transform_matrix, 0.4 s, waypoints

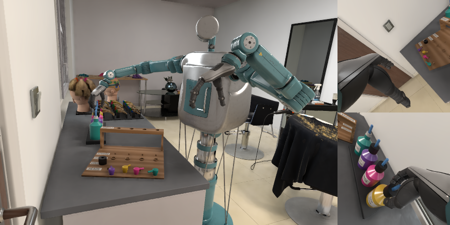R 506 -525 146, -1 -1 -100, 97 24 -1, 44, tips 15 17 124, 24 76 125, 6 76 125. L 438 381 339, 0 0 -100, -97 26 0, 96, tips 15 12 123, 21 -106 124, 4 -106 125. Base. Camera 976 883 476, -58 -78 -24, -81 59 6
right matrix: -0.243 0.970 -0.010 0.506 0.970 0.243 -0.007 -0.525 -0.004 -0.011 -1.000 0.146; gripper: 0.044; thumb: 0.015 0.017 0.124; index: 0.024 0.076 0.125; middle: 0.006 0.076 0.125
left matrix: -0.258 -0.966 0.000 0.438 -0.966 0.258 0.001 0.381 -0.001 0.000 -1.000 0.339; gripper: 0.096; thumb: 0.015 0.012 0.123; index: 0.021 -0.106 0.124; middle: 0.004 -0.106 0.125
base: 0.000 0.000 0.000

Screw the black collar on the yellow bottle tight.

right matrix: -0.754 0.656 0.000 0.506 0.656 0.754 -0.002 -0.523 -0.001 -0.001 -1.000 0.146; gripper: 0.037; thumb: 0.015 0.022 0.124; index: 0.024 0.071 0.125; middle: 0.006 0.071 0.125
left matrix: -0.249 -0.968 -0.003 0.438 -0.968 0.249 -0.004 0.381 0.005 0.002 -1.000 0.339
base: 0.000 0.001 0.000
